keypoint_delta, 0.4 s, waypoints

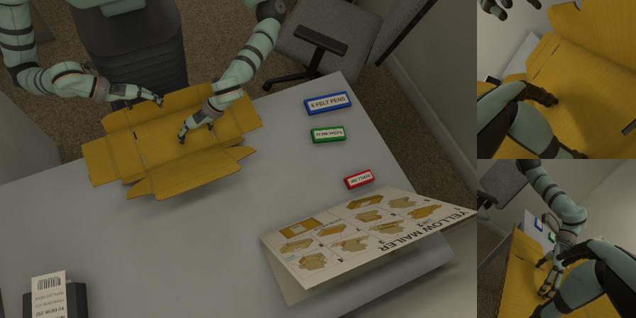R -213 846 502, 38 93 1, 93 -38 -3, 81, tips 12 -10 103, 18 89 104, 3 89 105. L -71 947 465, 3 100 -9, 91 1 42, 80, tips 14 6 103, 17 -83 106, 3 -90 105. Base. Camera 1760, 6 93 38, 100 -6 0

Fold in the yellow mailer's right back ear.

R451515429466497517474523509t500500500i500500500m500499500 L498509500492499497518503510t503500500i502510502m500501500 B500500500
